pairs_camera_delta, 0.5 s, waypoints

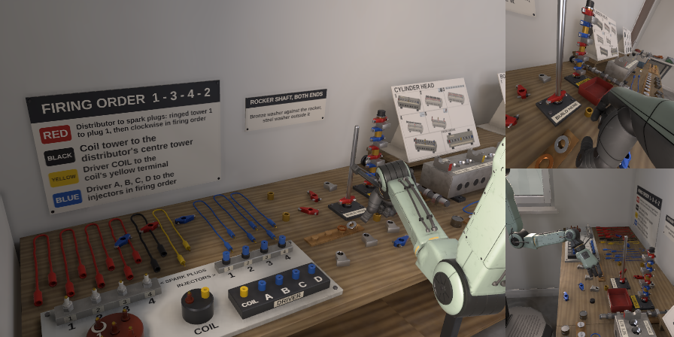R 359 144 1262, -27 75 60, 69 -29 67, 21, tips 22 28 129, 22 85 130, 8 53 89, -13 49 79. Base. Camera 1501, 2 -91 -41

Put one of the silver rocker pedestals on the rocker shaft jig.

position x=-7 y=+41 z=-75 rotation rx=-0.7 ry=+26.1 rz=+11.6 grip=+1 index index_x=+0 index_y=+0 index_z=+0 middle middle_x=+0 middle_y=+0 middle_z=+0 ring ring_x=+0 ring_y=+0 ring_z=-1
